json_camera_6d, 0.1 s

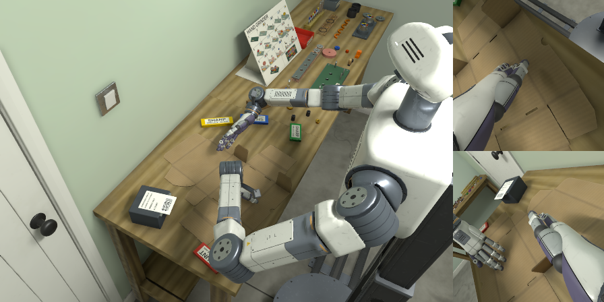R 71 -21 1450, 21 92 -34, -96 25 11, 30, tips 55 104 74, 27 143 96, 4 153 102, -18 144 97, -39 121 88. L 30 212 1324, -30 83 47, -59 22 -77, 33, tips 55 -104 74, 26 -143 98, 5 -160 92, -18 -145 97, -39 -121 88. Base. Camera 1136, 2 -68 -73
{"right": {"position": [0.071, -0.021, 1.450], "rotation": [-0.185, -0.300, -0.936, -0.961, 0.255, 0.108], "gripper": 0.030, "thumb": [0.055, 0.104, 0.074], "index": [0.027, 0.143, 0.096], "middle": [0.004, 0.153, 0.102], "ring": [-0.018, 0.144, 0.097], "little": [-0.039, 0.121, 0.088]}, "left": {"position": [0.030, 0.212, 1.324], "rotation": [0.748, 0.509, -0.425, -0.592, 0.223, -0.774], "gripper": 0.033, "thumb": [0.055, -0.104, 0.074], "index": [0.026, -0.143, 0.098], "middle": [0.005, -0.160, 0.092], "ring": [-0.018, -0.145, 0.097], "little": [-0.039, -0.121, 0.088]}, "base": [0.000, 0.000, 0.000]}

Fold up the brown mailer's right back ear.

{"right": {"position": [0.062, -0.001, 1.450], "rotation": [-0.241, -0.409, -0.880, -0.962, 0.220, 0.162], "gripper": 0.030, "thumb": [0.055, 0.104, 0.074], "index": [0.027, 0.143, 0.096], "middle": [0.004, 0.153, 0.102], "ring": [-0.018, 0.144, 0.098], "little": [-0.040, 0.123, 0.085]}, "left": {"position": [0.030, 0.223, 1.332], "rotation": [0.746, 0.496, -0.444, -0.572, 0.137, -0.809], "gripper": 0.030, "thumb": [0.055, -0.104, 0.074], "index": [0.027, -0.145, 0.096], "middle": [0.005, -0.152, 0.104], "ring": [-0.018, -0.144, 0.097], "little": [-0.040, -0.123, 0.085]}, "base": [0.000, 0.000, 0.000]}
